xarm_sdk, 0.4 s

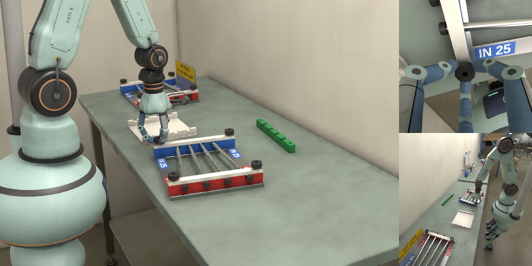R 296 56 70, 1 0 -100, -79 -61 0, 24, tips 0 -21 146, 17 10 145, -16 10 146. Base. Camera -149 -1251 623, 38 85 -37, 91 -42 -4
arm.set_servo_cartesian([295.6, 55.9, 69.5, -179.8, -0.3, -52.3])
arm.set_gripper_position(141)
arm.move_thumb(0.0, -20.6, 145.9)
arm.move_index(17.2, 9.7, 145.4)
arm.move_middle(-16.4, 9.6, 145.8)
base.move(0.0, 0.0, 0.0)

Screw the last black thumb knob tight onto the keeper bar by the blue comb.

arm.set_servo_cartesian([295.6, 55.9, 69.7, -179.8, -0.4, -64.1])
arm.set_gripper_position(52)
arm.move_thumb(0.0, -11.8, 141.7)
arm.move_index(4.3, 4.9, 139.0)
arm.move_middle(-4.9, 2.0, 139.4)
base.move(0.0, 0.1, 0.0)
